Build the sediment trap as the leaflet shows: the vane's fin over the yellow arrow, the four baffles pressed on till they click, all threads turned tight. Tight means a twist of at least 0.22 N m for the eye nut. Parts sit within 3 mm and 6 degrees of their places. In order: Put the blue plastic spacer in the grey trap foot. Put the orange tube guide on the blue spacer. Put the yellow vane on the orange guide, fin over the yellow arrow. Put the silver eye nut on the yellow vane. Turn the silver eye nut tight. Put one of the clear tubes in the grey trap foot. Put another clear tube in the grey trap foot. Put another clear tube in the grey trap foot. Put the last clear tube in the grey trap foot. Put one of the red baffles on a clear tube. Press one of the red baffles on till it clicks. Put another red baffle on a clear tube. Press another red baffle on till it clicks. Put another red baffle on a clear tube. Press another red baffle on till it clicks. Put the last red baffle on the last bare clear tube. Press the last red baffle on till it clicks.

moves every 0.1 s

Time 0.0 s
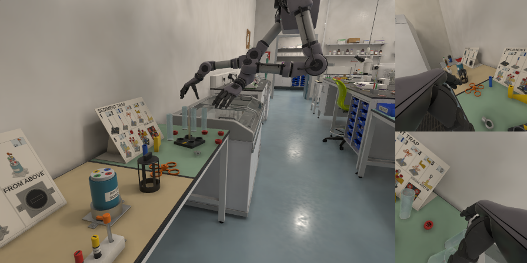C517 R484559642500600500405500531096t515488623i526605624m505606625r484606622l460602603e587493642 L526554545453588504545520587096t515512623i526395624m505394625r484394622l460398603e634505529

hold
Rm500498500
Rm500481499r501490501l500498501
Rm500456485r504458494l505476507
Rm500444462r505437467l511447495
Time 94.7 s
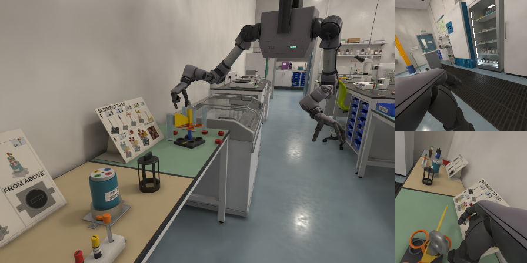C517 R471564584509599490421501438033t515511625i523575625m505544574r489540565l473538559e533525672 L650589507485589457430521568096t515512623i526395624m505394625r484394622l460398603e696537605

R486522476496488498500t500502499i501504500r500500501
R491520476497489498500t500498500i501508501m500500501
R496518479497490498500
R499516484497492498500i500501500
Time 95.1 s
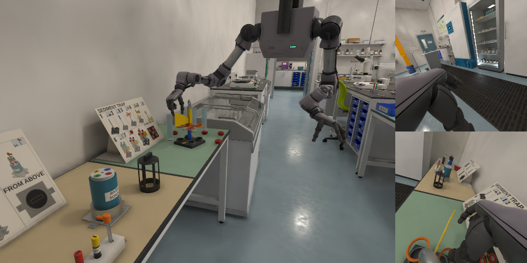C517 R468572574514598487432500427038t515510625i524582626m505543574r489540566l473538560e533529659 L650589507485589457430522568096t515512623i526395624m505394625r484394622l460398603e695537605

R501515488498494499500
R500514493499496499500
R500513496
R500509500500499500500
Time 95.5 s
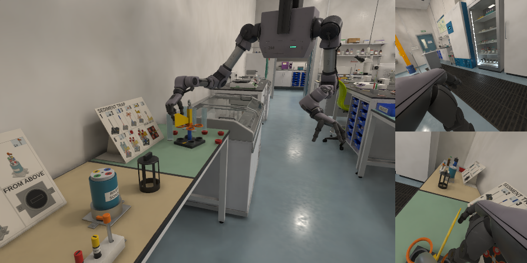C517 R468578572516598487436501423038t515510625i524583626m505544574r489540566l473538560e534531654 L650589507485589457430521568096t515512623i526395624m505394625r484394622l460398603e696537605

hold
hold
hold
R504499496
R507499494
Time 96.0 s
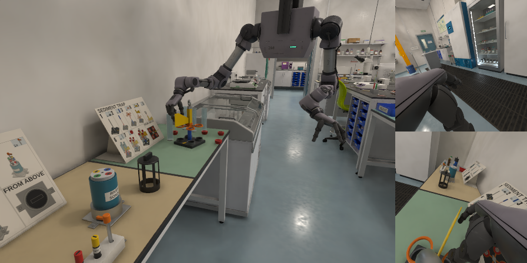C517 R469578572516598487436500423038t515510625i524583626m505544574r489540566l473538560e534531654 L650589507485589457430521568096t515512623i526395624m505394625r484394622l460398603e696537605

R507499494
R504500497
R503500498
R503500498
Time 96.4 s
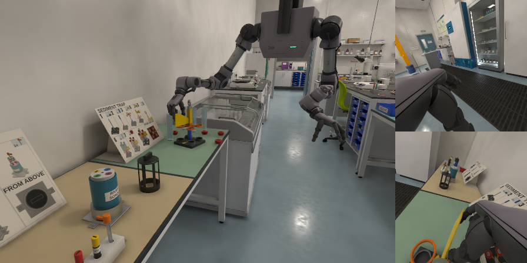C517 R470578570516598487436500423038t515510625i524583626m505544574r489540566l473538560e536533653 L650589507485589457430521568096t515512623i526395624m505394625r484394622l460398603e696537605

hold
hold
hold
hold
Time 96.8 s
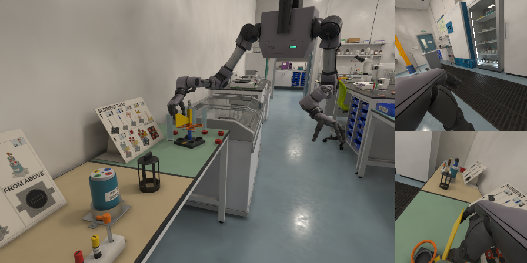C517 R471578570516598487436500423038t515510625i524583626m505544574r489540566l473538560e536533653 L650589507485589457430521568096t515512623i526395624m505394625r484394622l460398603e696537605

R497492502500501500500
R494484505500503500500i500499500
R491481510499508500500
R492484514498514499500
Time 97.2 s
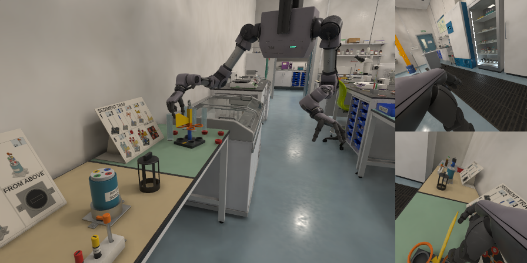C517 R469573572515598486432500427038t515510625i524582626m505544574r489540566l473538560e534531656 L650589507485589457430521568096t515512623i526395624m505394625r484394622l460398603e696537605

R494488519498518499500
R497491521498520499500
R498494524498520500500
R500497525497520500500i500501500
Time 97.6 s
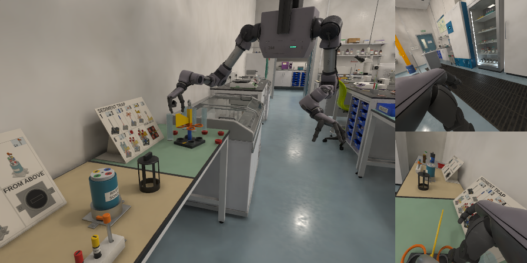C517 R467569580511597479415499448038t515510625i524582626m505544574r489540566l473538560e535529666 L650589507485589457430521568096t515512623i526395624m505394625r484394622l460398603e696537605

R502499526497519500500
R504501526497519499500
R507502527497520499500
R509502529497520500500
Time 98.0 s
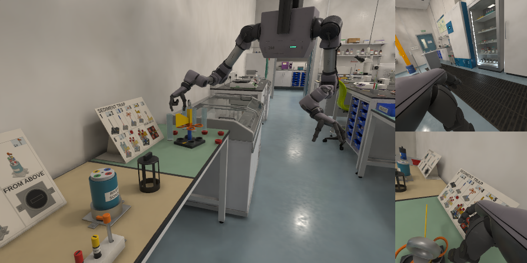C517 R468569589506596473404498471038t515510625i524583626m505544574r489540566l473538560e538526678 L650589507485589457430521568096t515512623i526395624m505394625r484394622l460398603e696537605

R513502529496519500500
R517502530496520500500
R522501531496520500500
R526501531496519500500
